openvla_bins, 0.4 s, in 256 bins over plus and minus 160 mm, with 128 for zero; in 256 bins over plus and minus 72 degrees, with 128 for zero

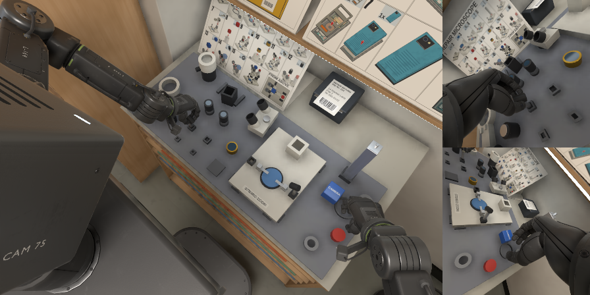R 290 164 695, 5 42 91, 4 -91 42, 23, tips 12 22 104, 18 58 105, 3 58 105, -10 58 102, -23 60 92. L -95 -88 931, 4 42 91, -67 68 -28, 12, tips 13 -26 104, 20 -52 105, 5 -51 106, -8 -34 52, -18 -34 47. Base. Camera 883, -5 -42 -91

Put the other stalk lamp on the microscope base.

128 128 128 128 128 128 75 128 128 128 128 128 128 128 128 128 128 128 128 128 128 128 128 124 120 128 128 128 0 128 128 128 128 128 128 128 128 128 128 128 126 128 128 126 128 128 128
